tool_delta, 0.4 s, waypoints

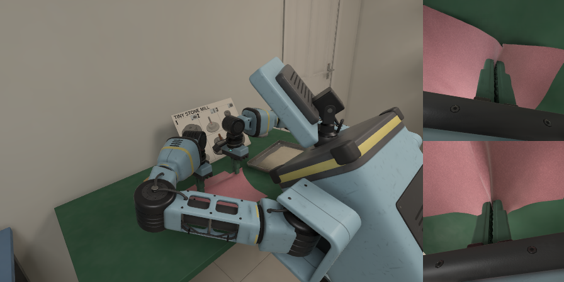R 58 525 874, 0 100 0, -65 0 76, 2. L -89 525 751, 0 100 0, -64 0 76, 2. Base. Camera 1395, -4 40 92, 100 9 0

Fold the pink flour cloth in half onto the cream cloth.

R498501409500500500501 L500502409500500500501 B500500500
